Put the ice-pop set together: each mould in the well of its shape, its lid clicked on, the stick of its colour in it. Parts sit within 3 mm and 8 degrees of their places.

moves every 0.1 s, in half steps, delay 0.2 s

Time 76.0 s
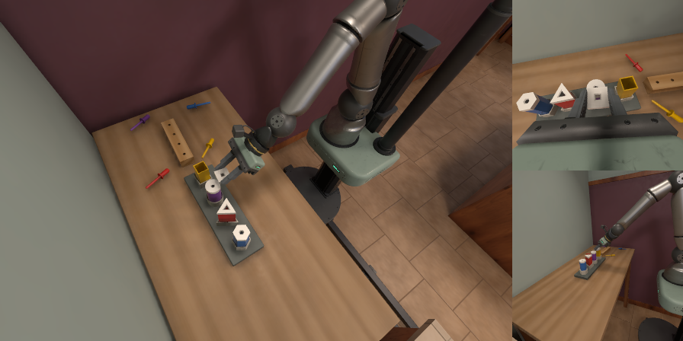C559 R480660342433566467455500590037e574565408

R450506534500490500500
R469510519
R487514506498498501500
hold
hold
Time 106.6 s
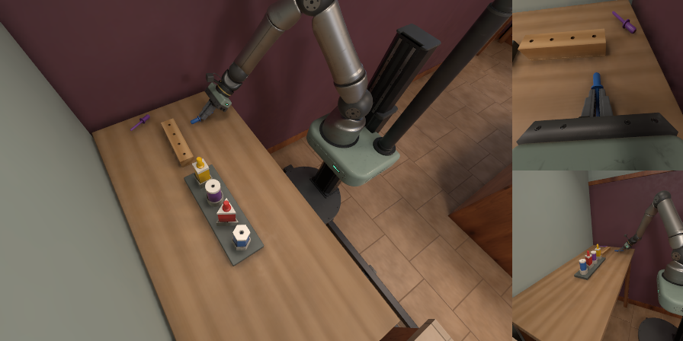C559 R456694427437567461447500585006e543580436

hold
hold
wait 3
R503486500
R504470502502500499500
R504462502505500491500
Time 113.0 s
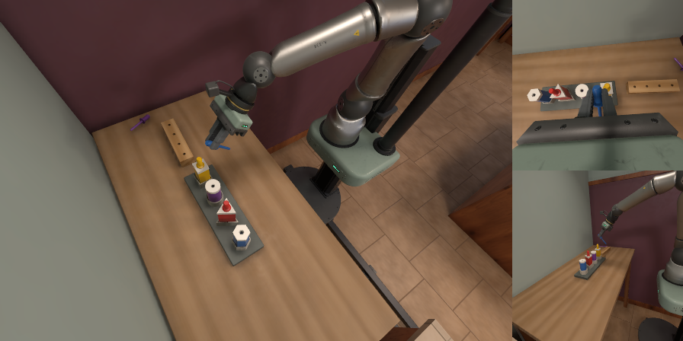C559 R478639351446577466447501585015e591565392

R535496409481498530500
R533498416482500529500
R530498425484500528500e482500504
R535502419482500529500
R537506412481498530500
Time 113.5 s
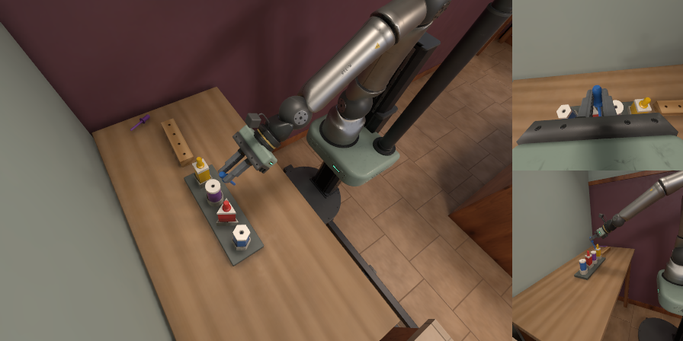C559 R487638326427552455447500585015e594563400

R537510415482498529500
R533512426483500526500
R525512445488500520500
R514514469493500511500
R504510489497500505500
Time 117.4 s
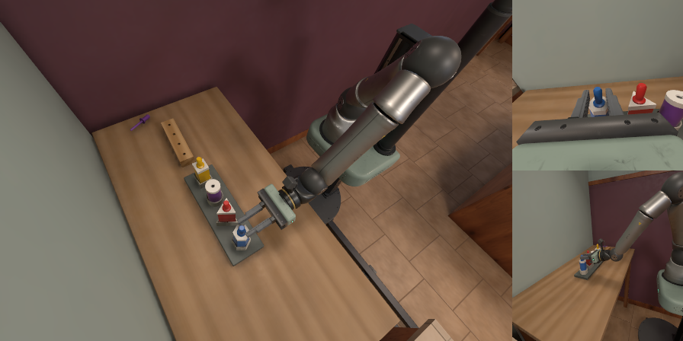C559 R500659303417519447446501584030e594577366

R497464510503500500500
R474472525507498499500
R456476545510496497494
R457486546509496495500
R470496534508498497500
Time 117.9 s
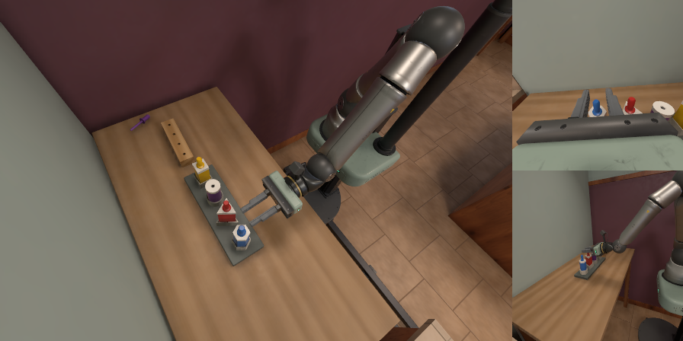C559 R501648307418520447446499584030e594570380

R475502527508498497500
R473502527506498498500
R473502527506498498500e479496519
R476502524506498498500e468494533
R479500525506500498500e462492543
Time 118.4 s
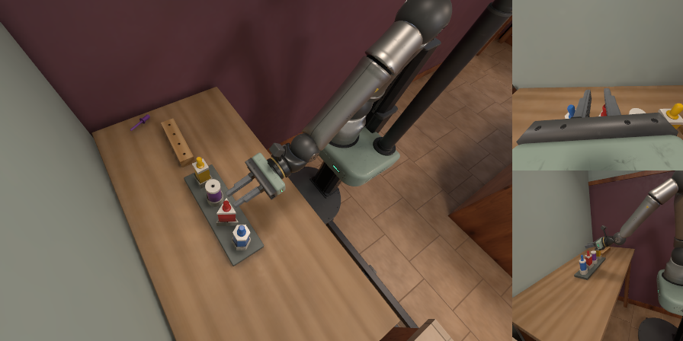C559 R492647316420527447444495582024e589567387

R480500520506500498500e465494540
R482500519504498499500e468496538
R480502520504498499500e470498536
R480500520504498499500e472498535
R482500519504498499500e474500535
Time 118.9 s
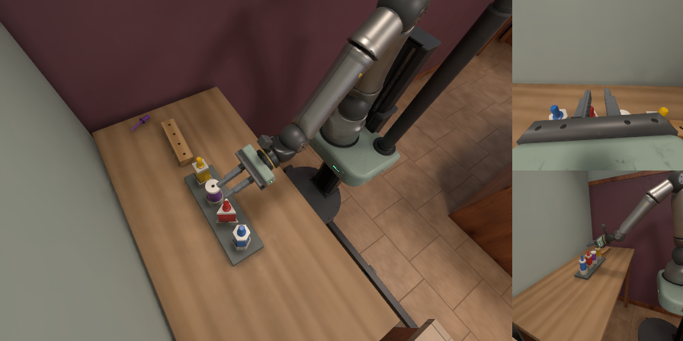C559 R485647323421531447442490581024e580565397

R480500520504498499500e474500535
R479502522506498498500e474500535
R476502524506498498500e473502539
R474500528506498498500e472504542
R472502529505498496500e474504541
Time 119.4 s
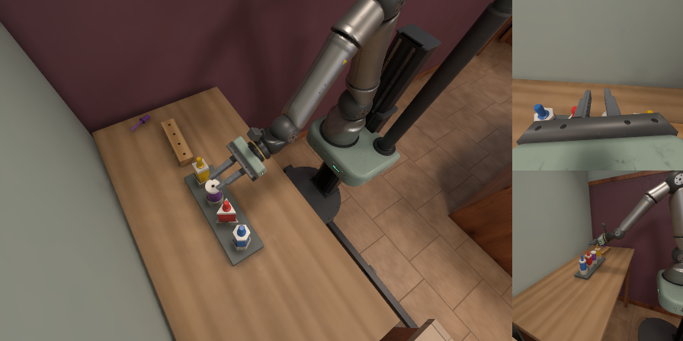C559 R480647329422535448441487580024e572565406

R474500528506498498500e477506539
R471502531508498497500e478506537
R454502549512498496500e473510549
R436504568516496495500e466514560
R426504581516494495500e467518562
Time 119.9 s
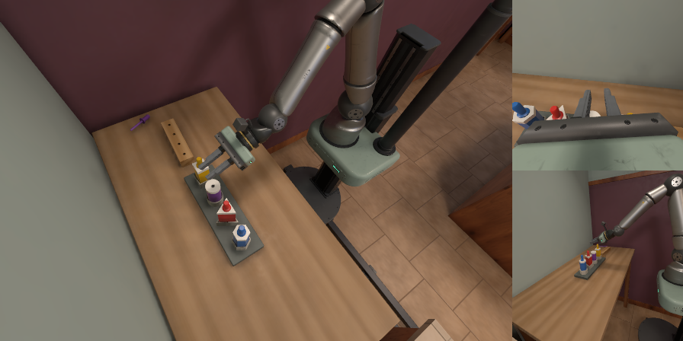C559 R472647337424540449439484578024e566567417

R426502581518494494500e470518552
R428502580518494494500e474516535
R427504578518494494500e478514517
R428506580519496495500e479512499
R427504578519496495500e478508482
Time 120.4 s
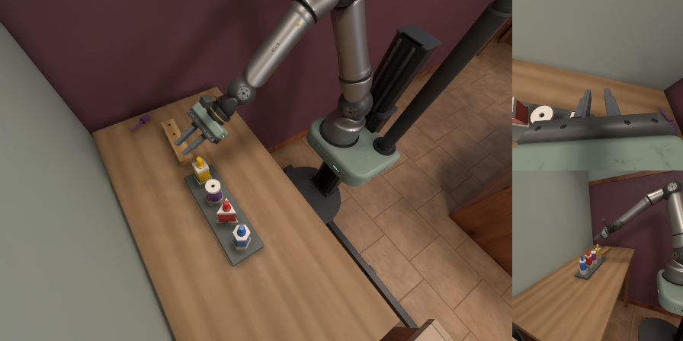C559 R452648358429552453434475571024e557571431

R427502578518494494500e474508470
R428504580518494494500e467512465
R428502580519496495500e463518466
R428502580519496495500e456526466
R426504581519496495500e448534467
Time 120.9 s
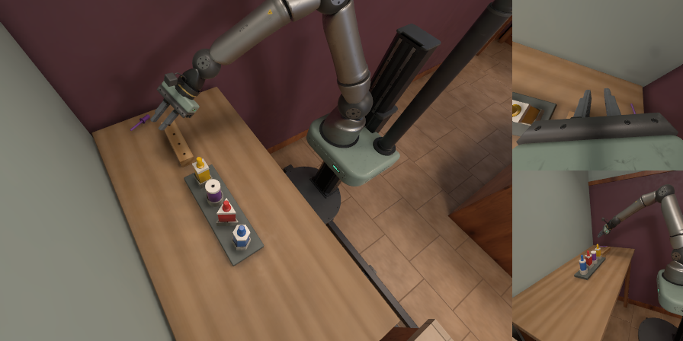C559 R432650380435564459429467562024e549575427

R426504581519496495500e442542469
R428508583518496494500e436552474
R431514580518496494500e432560482
R441538567515496496500e436564490
R453566550512498499500
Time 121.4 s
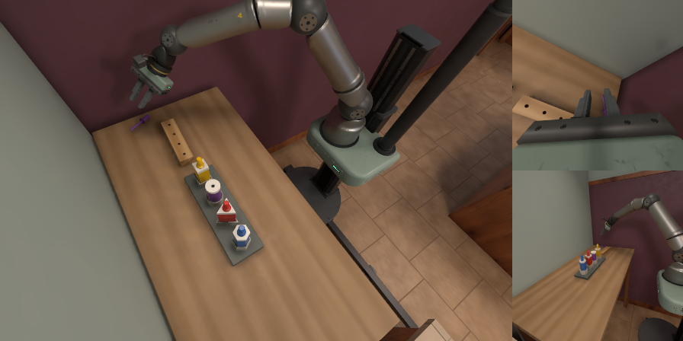C559 R411651402440574468424461552024e534585418

R471588531507500499500
R488598514503500500500
R498592504
R500578500
R501554502
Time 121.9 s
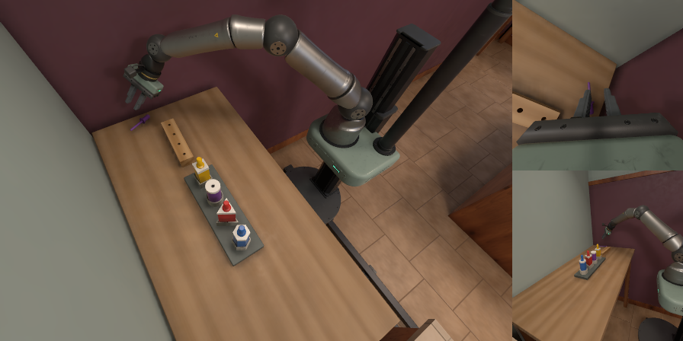C559 R400670414443578474422458546024e520600418

R500534500
R500514500
hold
hold
hold
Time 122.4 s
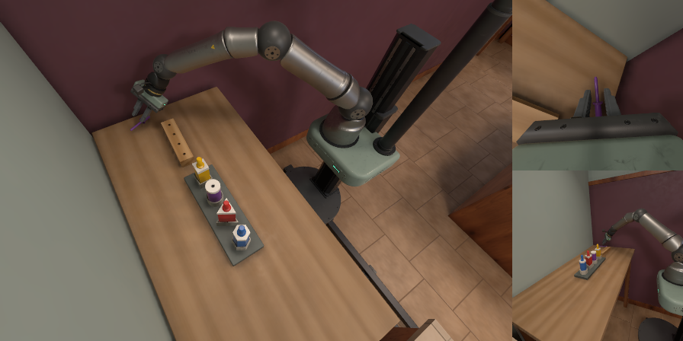C559 R400683414443578474422458546024e518604419

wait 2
R492512496
R485526494
R480536490
R477536490
R480532490
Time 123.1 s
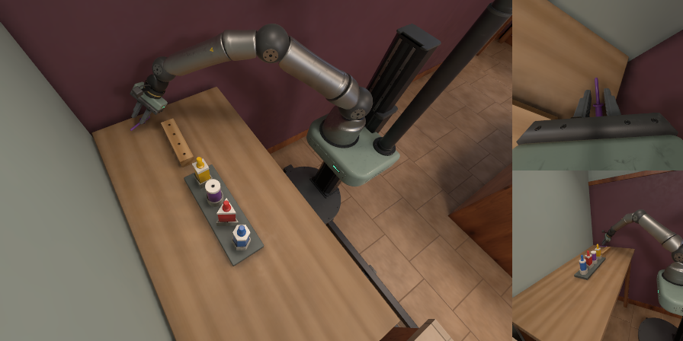C559 R399686413443578474422458546024e516607419

R486524496
R493512498
hold
hold
R501500502500500500476
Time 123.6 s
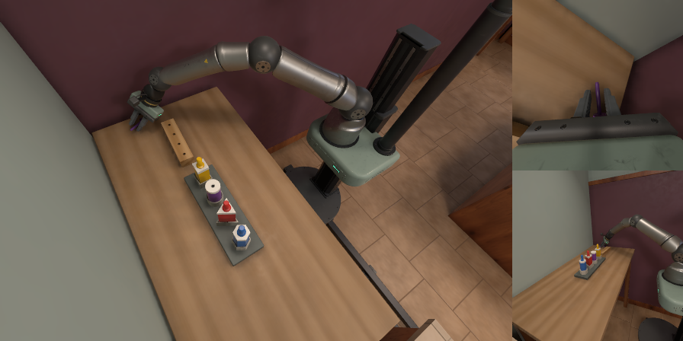C559 R394693411443578474422458546024e512615418

hold
hold
hold
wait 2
R500484500
R503466500500502500500
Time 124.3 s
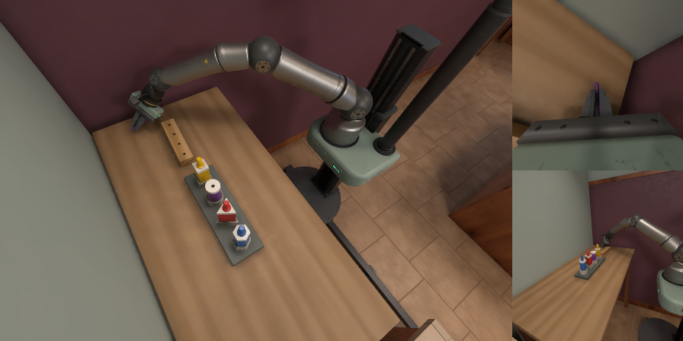C559 R394693411443578474422458546006e512615418

R522450503500508500500
R546442507502514499500
R573450511502522499500
R588470515500528500500
R582486514500526500500e563428486
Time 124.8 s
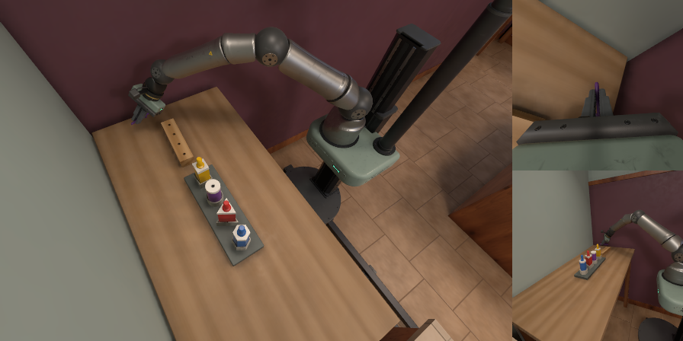C559 R400683412442578477425458551006e518604416

R568494512502520499500
R560502511502518499500
R560502511500518500500
R574508513499524498500
R589514516500528497500
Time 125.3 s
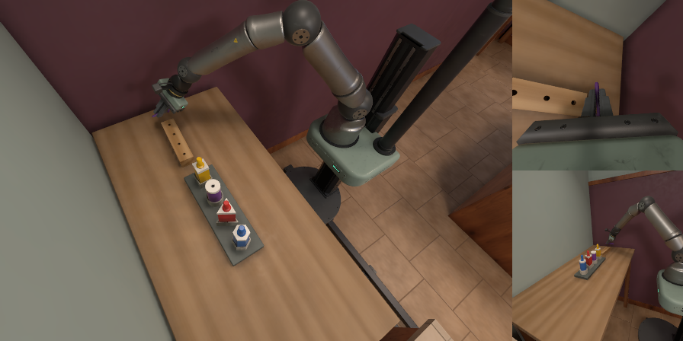C559 R419679415438578490437458565006e534586411

R584524513502526499500
R567532511500520500500
R542530508500514500500
R521522504
R508514501
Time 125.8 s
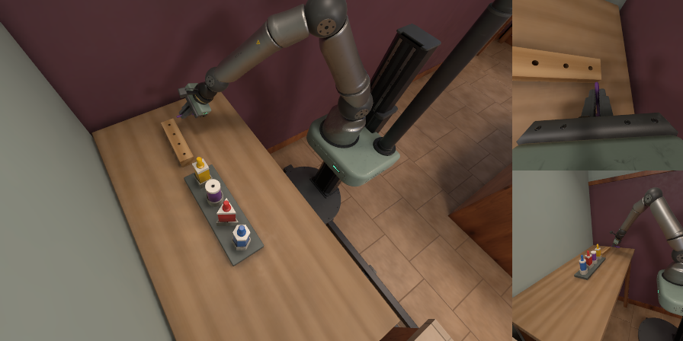C559 R441684419437578505454458578006e545578408

R501504502
hold
hold
R500510500
R500520500
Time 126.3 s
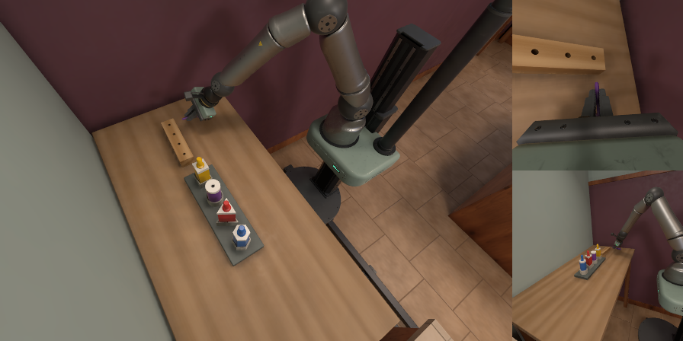C559 R444687420438578507456458579006e545577410

R498524501
R500524500
R500518500
R500510500
R499504498
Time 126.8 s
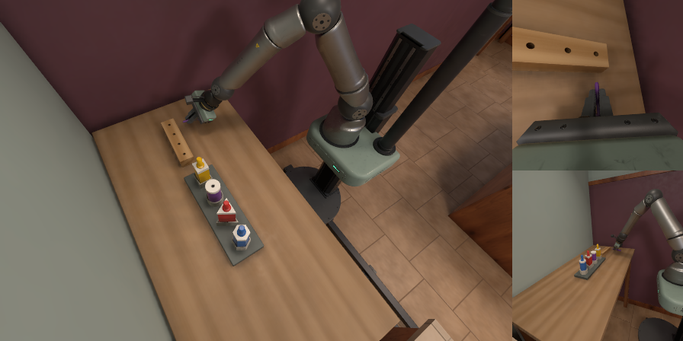C559 R444692420438578507456458579006e542579414

R500502500
hold
hold
R500500500500502500517
hold
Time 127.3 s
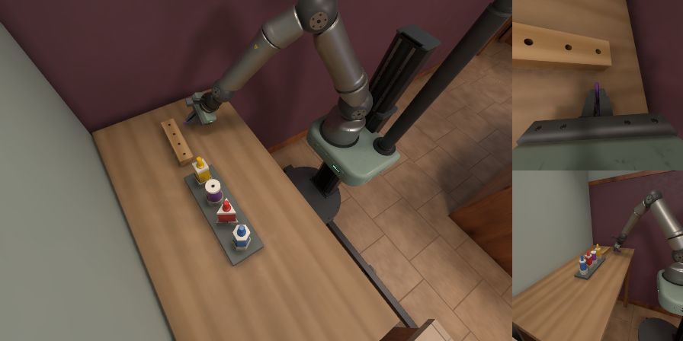C559 R444693420438578507456458579006e541580415

hold
R500500500
hold
hold
hold
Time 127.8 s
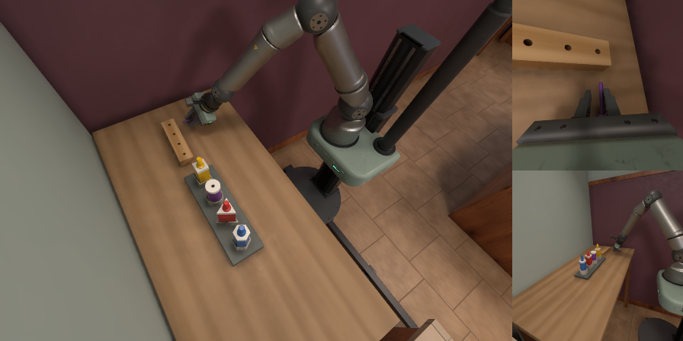C559 R444693420438578507457458580023e541580414

hold
hold
hold
hold
R502488499
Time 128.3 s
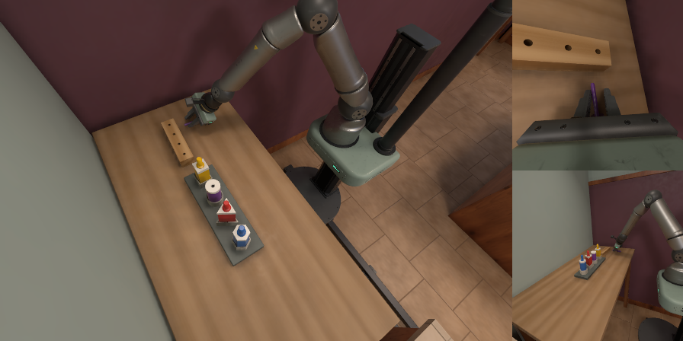C559 R444693420438578507457458580023e541580414

R506474501
R514462504494498499500
R523462510488498497516
R529474518481496495500
R533490520477494493500
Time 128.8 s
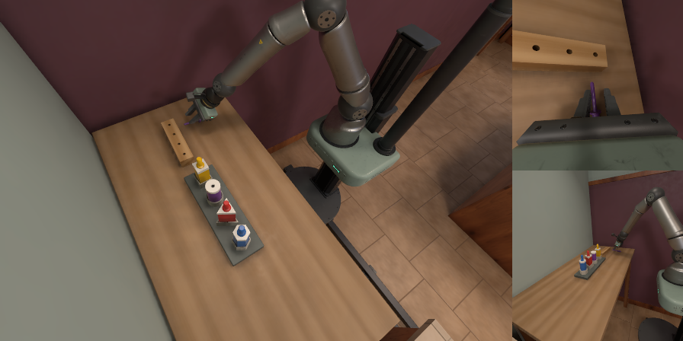C559 R446687421438578504456461581024e545577413

R535498528473494491500e523492578
R537500524471494492500
R537502524469494494500
R537502524469494494500
R528502519475496494500
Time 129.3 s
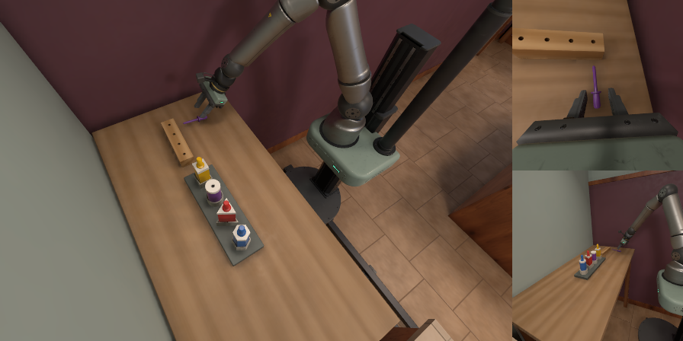C559 R456685427444581482450484585039e552574432

R520500512485496497500
R511500507493498498500
hold
hold
hold
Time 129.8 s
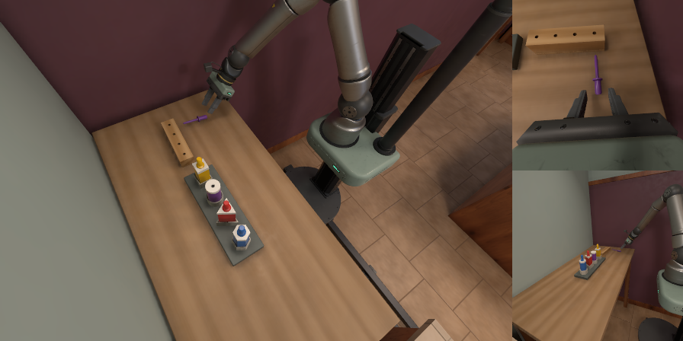C559 R462685431448579468447500585039e555574441

R493512498
R487526493
R481534489
R480538488
R483532488
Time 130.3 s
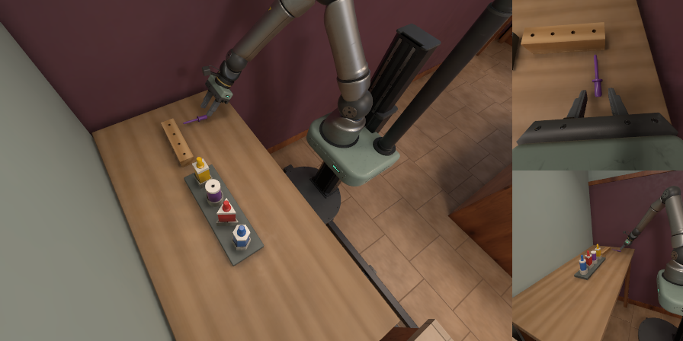C559 R460689430448579468447500585039e553576442

R487522493
R492512496
hold
hold
R502498499500500500461
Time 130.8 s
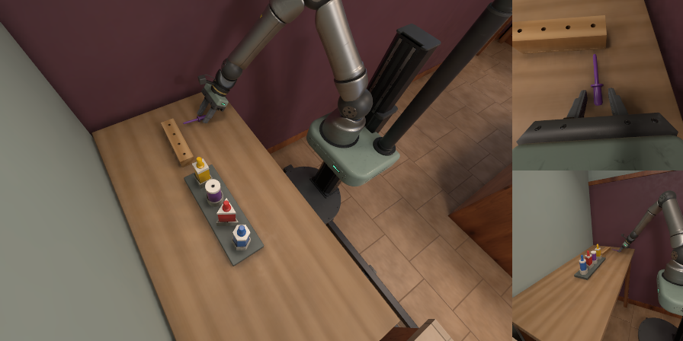C559 R456695427448579468447500585039e546581445

hold
R500500500
hold
hold
hold
R500486500
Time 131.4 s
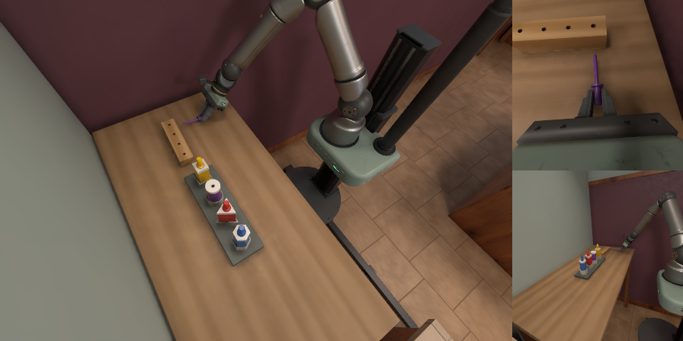C559 R456695427448579468447500585015e546581445

R502466499497502500500
R503438490493506495500
R505416481490512490500
R506404469487516487500
R508398465482520484500
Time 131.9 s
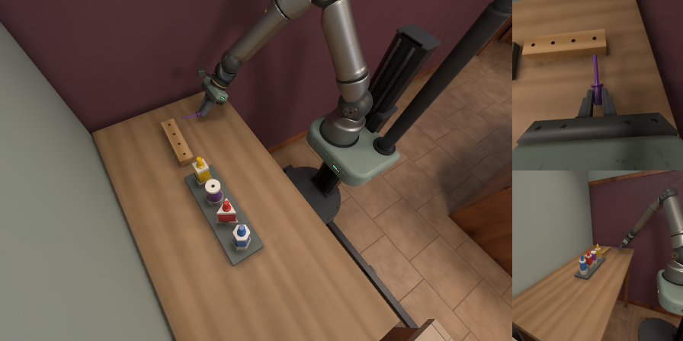C559 R457685426449579467450504587015e550577440

R509398463481522482500
R509398463481524482500
R509398463481524482500
R510400461478524482500
R513404452474528477500
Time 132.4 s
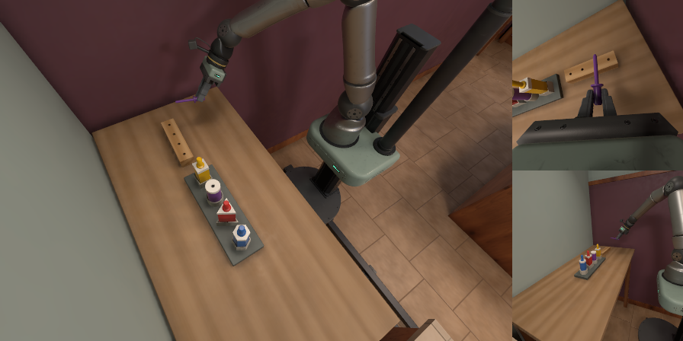C559 R459656416454581463471525592015e564568425

R514412440469536474500
R517436425461544467500
R520460413455552459500
R518480407454554457500
R521492407452554459500
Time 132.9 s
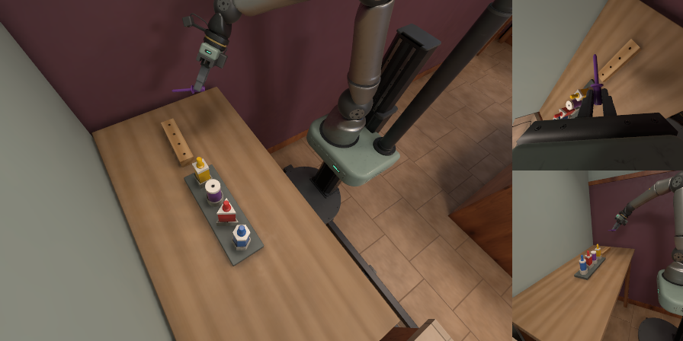C559 R464634399461580453513555583015e573564420

R521498407451556457500
R519498408451556457500
R518498410452554459500
R518498410452554459500
R518504410454556457500
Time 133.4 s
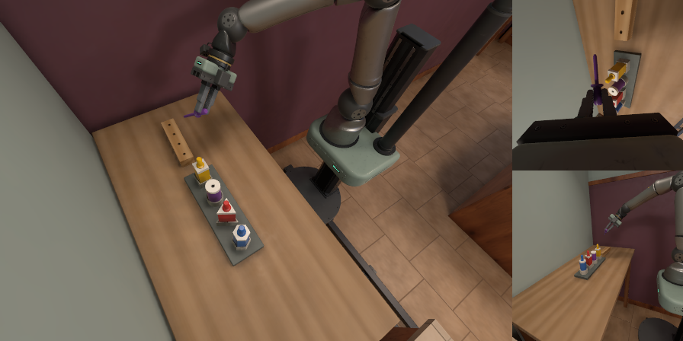C559 R469632373464570438571564530015e576564417

R518512410454556457500
R517524412452554459500
R517534415453552460500
R514536428460546465500
R510532441469536471500
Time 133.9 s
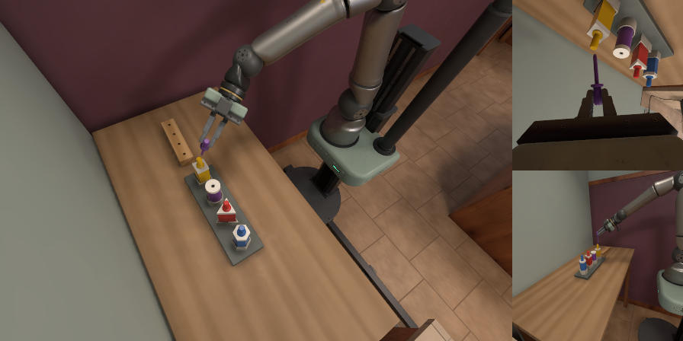C559 R474635350456558431590532469015e579563414

R506528462480522480500
R504520482488512491500
R502510493e492502503
hold
hold
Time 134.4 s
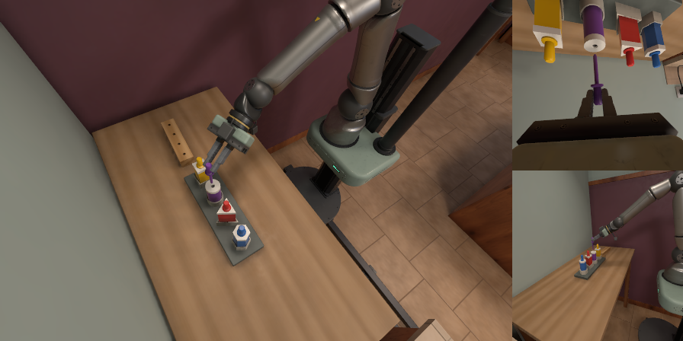C559 R477643337448551432579500439015e576564411

hold
R500504500
R500510503
R501516502
R500516500
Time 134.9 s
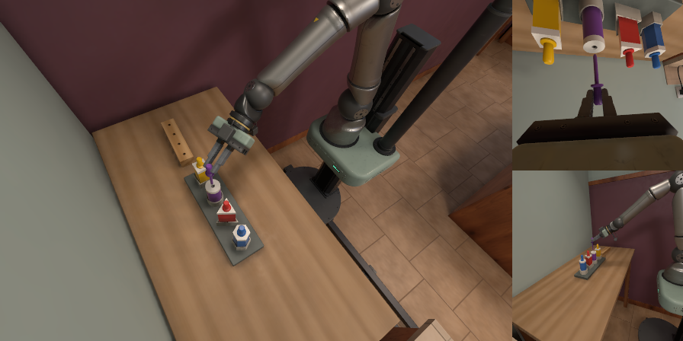C559 R477644337448551432579500439015e575564411

R500516500
R500518500
R500528500
R500540500
R500548500
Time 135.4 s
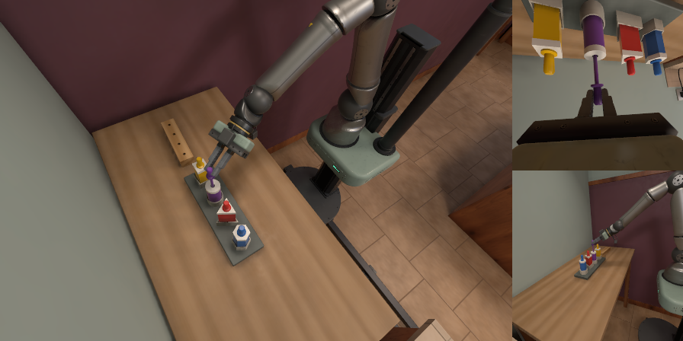C559 R477648337448551432579500439015e572565411

R500550500
R500540500
R500528500
R502516499
R500510500
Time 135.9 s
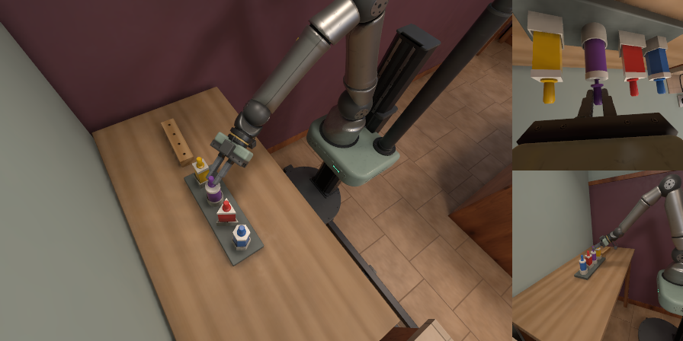C559 R477661337448551432579500439015e565568408

hold
R500502500
hold
hold
R500500500502500499515
hold
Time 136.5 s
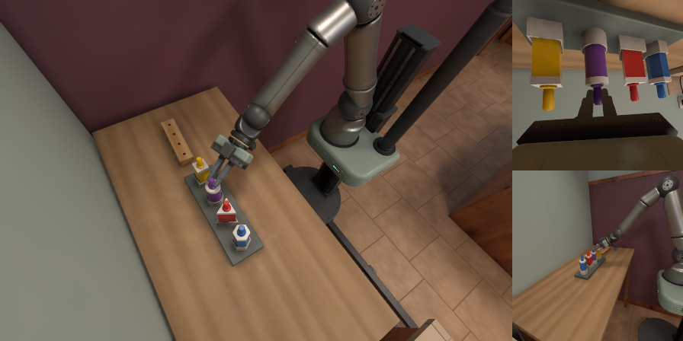C559 R477663337448551432579500439015e563568407

hold
hold
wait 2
R504488505
R510474513
R524454524
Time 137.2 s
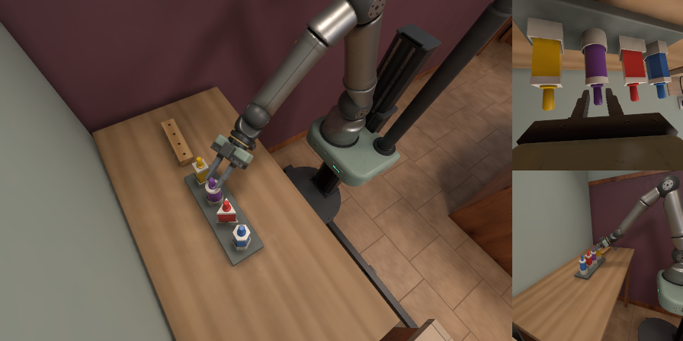C559 R477663337448552432579500439030e563568407

R539440533500500500540
R554436539500500500540
R561440541500500500538
R556450535
R545460528
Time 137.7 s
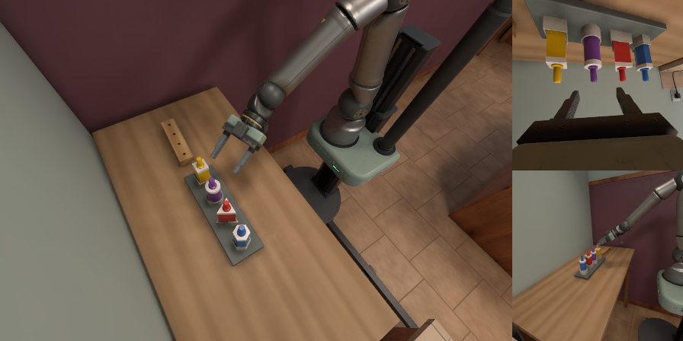C559 R487648345448551432579500439070e580563413

R529474521
R518484514
R508492504
hold
hold
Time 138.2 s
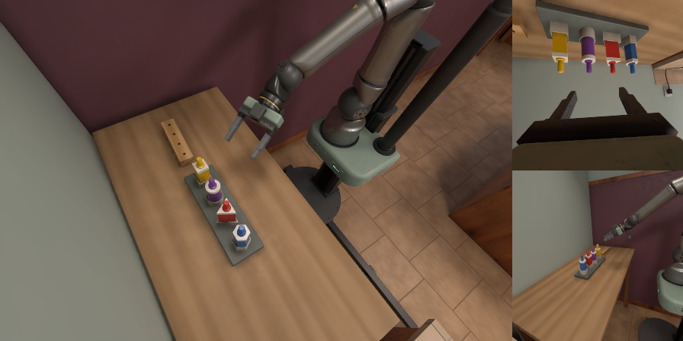C559 R496640352447551432579500439079e599561417

hold
hold
hold
hold
hold
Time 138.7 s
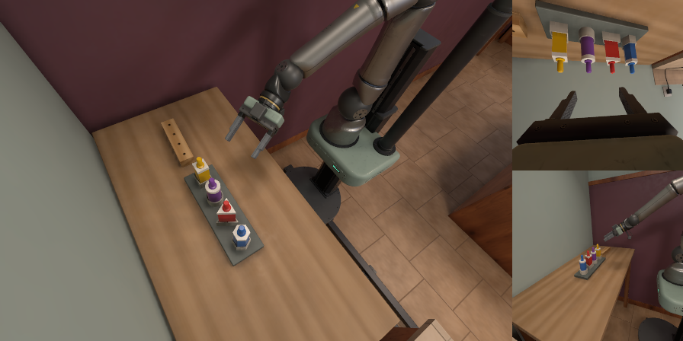C559 R496640351448551432579500439079e600561417

hold
hold
hold
hold
hold
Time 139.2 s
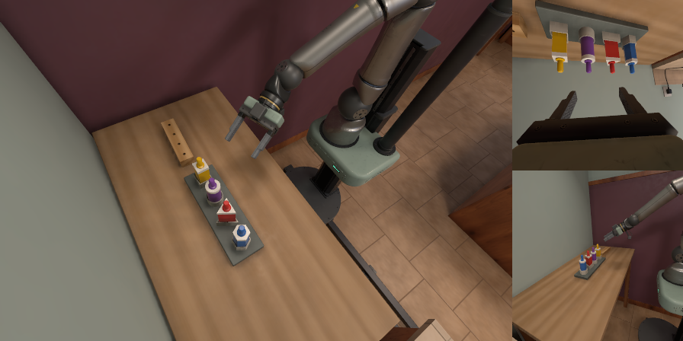C559 R496640351448551432579500439079e600561417

done
